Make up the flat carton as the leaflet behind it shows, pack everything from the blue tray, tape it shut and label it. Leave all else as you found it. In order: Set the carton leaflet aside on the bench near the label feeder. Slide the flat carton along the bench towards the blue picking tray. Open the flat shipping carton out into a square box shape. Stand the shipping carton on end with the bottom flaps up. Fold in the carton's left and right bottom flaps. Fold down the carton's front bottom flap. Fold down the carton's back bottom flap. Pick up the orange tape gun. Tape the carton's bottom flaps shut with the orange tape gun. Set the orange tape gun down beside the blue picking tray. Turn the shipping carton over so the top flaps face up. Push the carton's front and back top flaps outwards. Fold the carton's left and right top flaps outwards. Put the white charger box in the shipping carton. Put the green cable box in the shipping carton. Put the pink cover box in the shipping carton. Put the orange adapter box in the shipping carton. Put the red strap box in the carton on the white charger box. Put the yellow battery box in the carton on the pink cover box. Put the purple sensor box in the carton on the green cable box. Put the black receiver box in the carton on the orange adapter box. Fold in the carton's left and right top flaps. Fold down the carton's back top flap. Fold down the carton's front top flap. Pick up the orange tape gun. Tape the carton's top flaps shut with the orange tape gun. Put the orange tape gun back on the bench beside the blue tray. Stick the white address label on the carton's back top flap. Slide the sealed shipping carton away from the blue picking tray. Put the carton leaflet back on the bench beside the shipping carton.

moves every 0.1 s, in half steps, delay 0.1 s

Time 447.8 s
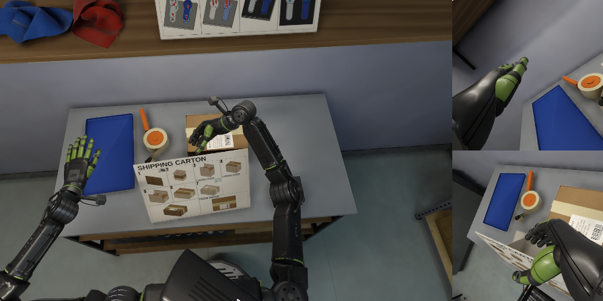C564 R479727368440549437467557575086t515496625i521598626m504596626r487595623l472596606e556728325 L387742354497587550505550414028t556396574i526360601m504347602r483355597l460376584e355719240

R543458478r500511499l500508496
R541458478m500505499r500506499
R541458478
R541460478500500502500
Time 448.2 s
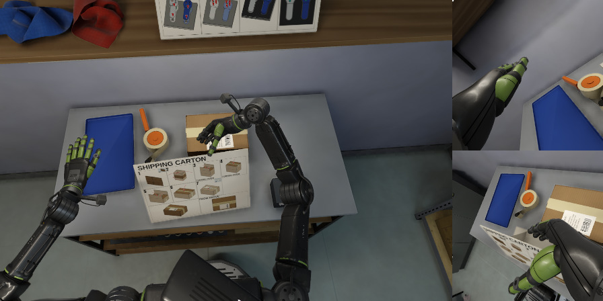C564 R488718363440549437467557575096t515488623i521605624m504606625r487606621l472604603e563725324 L387742354497587550505550414028t556396574i526360601m504347602r483355597l460376584e355719240

R528474484
hold
hold
hold
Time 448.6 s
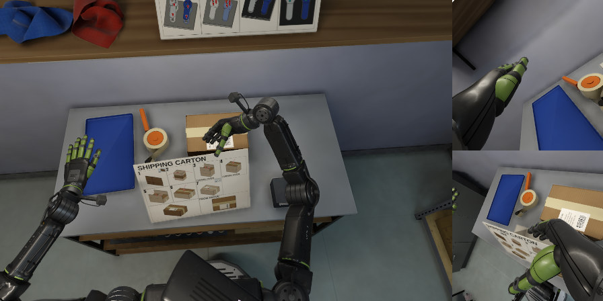C564 R492715362439548437466556575096t515488623i521605624m504606625r487607621l472604602e565725323 L387742354497587550505550414028t556396574i526360601m504347602r483355597l460376584e355719240

hold
hold
hold
hold
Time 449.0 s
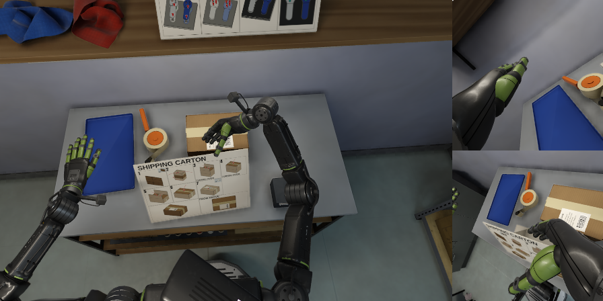C564 R491715362439548437466556575096t515488623i521605624m504606625r487607621l472604602e565725323 L387742354497587550505550414028t556396574i526360601m504347602r483355597l460376584e355719240

hold
hold
hold
hold
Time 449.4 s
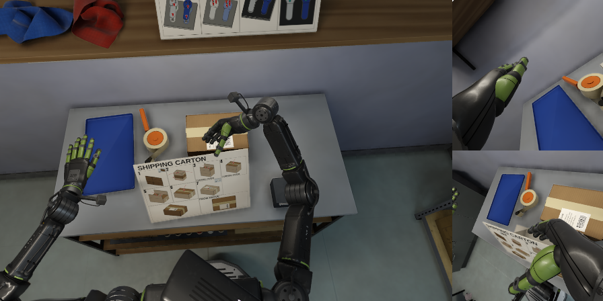C564 R491715362439548437466556575096t515488623i521605624m504606625r487607621l472604602e565725323 L387742354497587550505550414028t556396574i526360601m504347602r483355597l460376584e355719240

done
